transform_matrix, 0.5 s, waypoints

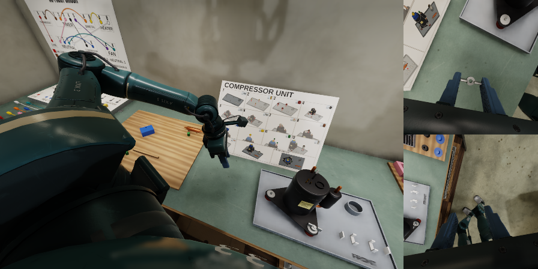R 366 -329 278, -1 0 -100, -57 -82 1, 48. L 397 288 111, 22 -26 -94, -77 -64 0, 35. Base. Head 48 41. Camera 85 63 554, 50 56 -66, 75 -67 0
right matrix: 0.819 -0.574 -0.008 0.366 -0.574 -0.819 -0.002 -0.329 -0.005 0.006 -1.000 0.278; gripper: 0.048
left matrix: 0.601 -0.769 0.218 0.397 -0.724 -0.639 -0.259 0.288 0.339 -0.002 -0.941 0.111; gripper: 0.035
base: 0.000 0.000 0.000
head: 0.843 0.721

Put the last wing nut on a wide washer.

right matrix: 0.819 -0.574 -0.008 0.366 -0.574 -0.819 -0.001 -0.329 -0.006 0.005 -1.000 0.278
left matrix: 0.323 -0.939 0.118 0.446 -0.884 -0.344 -0.316 0.151 0.338 -0.002 -0.941 0.103; gripper: 0.000
